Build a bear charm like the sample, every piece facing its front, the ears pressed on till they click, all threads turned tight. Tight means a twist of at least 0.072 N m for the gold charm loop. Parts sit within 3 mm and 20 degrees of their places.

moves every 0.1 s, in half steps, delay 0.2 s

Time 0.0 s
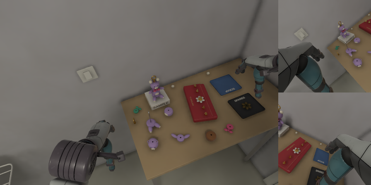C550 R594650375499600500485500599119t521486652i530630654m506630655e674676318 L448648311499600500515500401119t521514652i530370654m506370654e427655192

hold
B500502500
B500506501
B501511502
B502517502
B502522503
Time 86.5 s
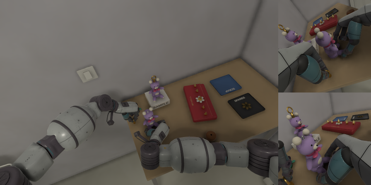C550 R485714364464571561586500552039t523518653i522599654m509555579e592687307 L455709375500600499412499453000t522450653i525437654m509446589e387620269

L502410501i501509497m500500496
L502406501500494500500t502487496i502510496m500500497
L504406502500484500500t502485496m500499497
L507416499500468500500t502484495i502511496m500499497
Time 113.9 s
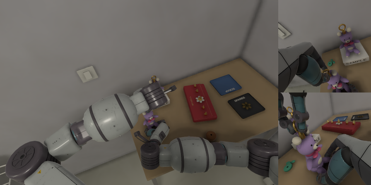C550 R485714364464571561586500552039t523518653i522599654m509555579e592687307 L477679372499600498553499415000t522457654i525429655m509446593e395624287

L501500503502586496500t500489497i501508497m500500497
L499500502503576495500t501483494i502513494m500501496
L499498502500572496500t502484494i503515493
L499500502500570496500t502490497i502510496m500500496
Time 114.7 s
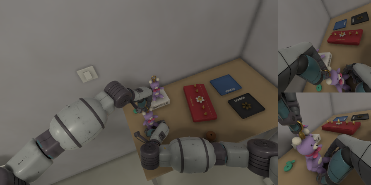C550 R485714364464571561586500552039t523518653i522599654m509555579e592687307 L478678372499600499437499422000t522449652i525437653m509446587e386615268

L502502501498574499500
L502504501498580499500m500500501
L500502500498590499500
L500502500498600499500
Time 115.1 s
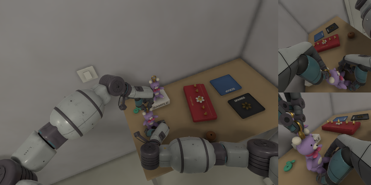C550 R485714364464571561586500552039t524518653i522599654m509555579e592687307 L478678372499600500407499464000t522450652i525436654m509445585e388617275

L502504501497604501500m500500501
L503504499497606501500e560526596
L501502498497606501500
L498502499496582503500
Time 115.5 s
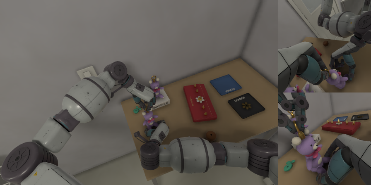C550 R485714364464571561586500552039t523518653i522599654m509555579e592687307 L479678372500600501406500534000t522450652i525435654m509445586e397624292

L500502500498540504500
hold
hold
hold
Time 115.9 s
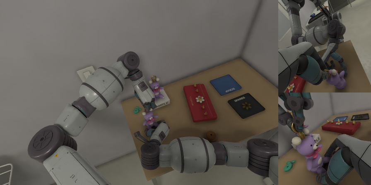C550 R485714364464571561586500552039t524518653i522598655m509555579e592687307 L479678371501600500439501580000t522450652i525436654m509445587e406627305

Lt500499500i500501500
L499504502499498502500t501500500i500501500
Lt500501500i500499500
L498502499500490500500
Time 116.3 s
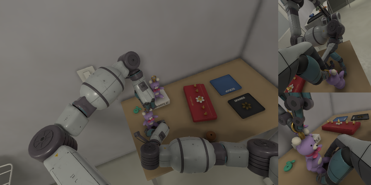C550 R485714364464571561586500552039t523518653i522598655m509555579e592687307 L479678371500600499440500580000t522450652i525436654m509445587e406627305

L498502499500454500500t500502500i500498500
L497500501500418500500t500502500i500498500e452482434
L496498503501400498500t500506500i499493500
L497498501501396498500t500512500i498487500m500500503
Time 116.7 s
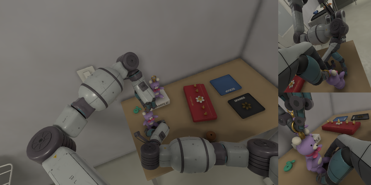C550 R485714364463571561586500552039t524518653i522598654m509555579e592687307 L479679371499600499428500569000t522451652i525435654m509445587e404627302

L499498502501398498500t500518501i497481500m500500505
L499496502503400499500t501520501i497478500m500500503
L499496502504410497500t501509501i498482500m500500503
L500496500504420497500t500501500i499496500
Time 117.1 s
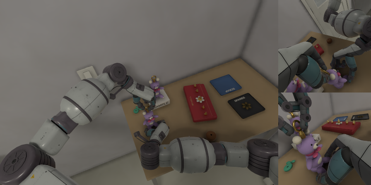C550 R485714364464571561586500552039t524518653i522599654m509555579e592687307 L478678372498600498400498502008t521462652i524423654m509445589e393622285

L500496500504426497500i501504501
L500496500503430499500i501507501
L500498500503432499500
L500500500503432499500m500500501
